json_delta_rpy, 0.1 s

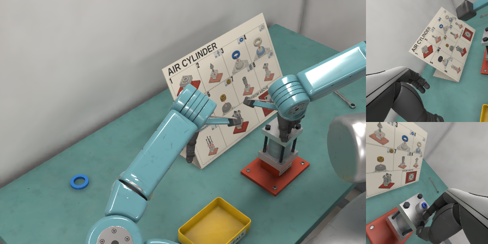R 483 -81 171, 1 0 -100, 48 -88 0, 9, tips 15 29 124, 15 63 125, 7 43 74. L 526 191 231, 0 0 -100, -96 27 0, 63, tips 15 -8 125, 21 -86 126, 4 -86 126. Base. Camera -159 618 1005, 64 -39 -66, -52 -85 0

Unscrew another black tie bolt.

{"right": {"position": {"x": 0.2, "y": 0.4, "z": 0.3}, "rotation": {"roll": 0.2, "pitch": 0.1, "yaw": -6.3}, "grip": 0.03, "thumb": {"thumb_x": 0.5, "thumb_y": -2.4, "thumb_z": 0.1}, "index": {"index_x": 0.4, "index_y": -0.9, "index_z": 0.1}}}
